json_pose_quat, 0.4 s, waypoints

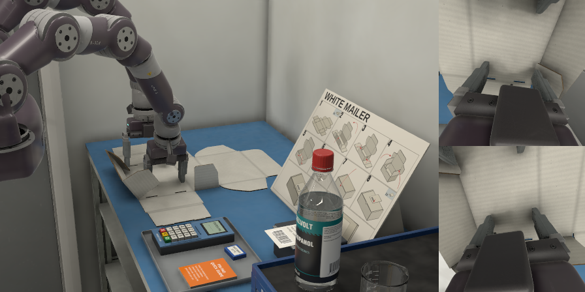R 459 122 798, -1 26 -97, 100 4 0, 84. L 435 243 810, -6 -8 -99, -100 -1 6, 94. Base. Camera 71 -1364 1494, 32 87 -37, 94 -35 -1
{"right": {"position": [0.459, 0.122, 0.798], "rotation": [0.095, -0.688, -0.713, -0.091], "gripper": 0.084}, "left": {"position": [0.435, 0.243, 0.810], "rotation": [0.051, 0.709, -0.703, 0.006], "gripper": 0.094}, "base": [0.000, 0.000, 0.000]}

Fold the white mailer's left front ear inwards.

{"right": {"position": [0.457, 0.123, 0.784], "rotation": [0.098, -0.688, -0.713, -0.090]}, "left": {"position": [0.436, 0.243, 0.826], "rotation": [0.052, 0.710, -0.702, 0.009]}}
